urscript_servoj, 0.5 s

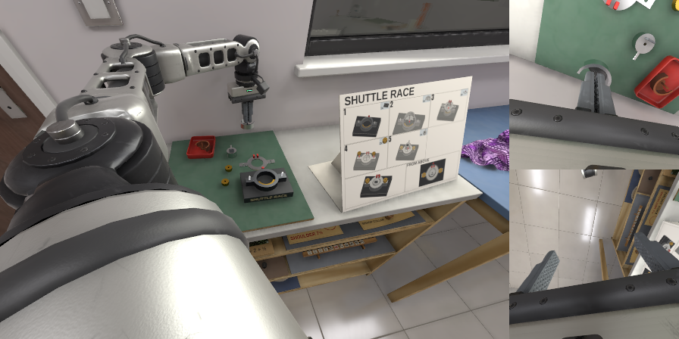R joints 144 37 -103 107 -44 98 -111, 318 -125 372, 0 0 -100, 0 100 0, 110. L joints 92 79 -95 72 -89 88 -111, 409 568 111, 0 0 -100, -97 23 0, 3. Torso joints 354. Base. Head 55 45. Camera 87 67 450, 41 58 -70, 82 -58 0
servoj([2.5097, 0.6403, -1.7937, 1.8671, -0.7597, 1.7056, -1.9440]) # right
rq_move(0) # right
servoj([1.6110, 1.3796, -1.6503, 1.2509, -1.5507, 1.5354, -1.9340]) # left
rq_move(248) # left
set_torso([0.354])
set_base([0.000, 0.000, 0.0000])
set_head([0.9582, 0.7789])

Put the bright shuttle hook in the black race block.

servoj([1.5872, 1.4704, -1.5910, 1.5464, -1.5667, 1.5706, -0.7351]) # left
rq_move(255) # left
set_base([0.000, 0.000, -0.0001])
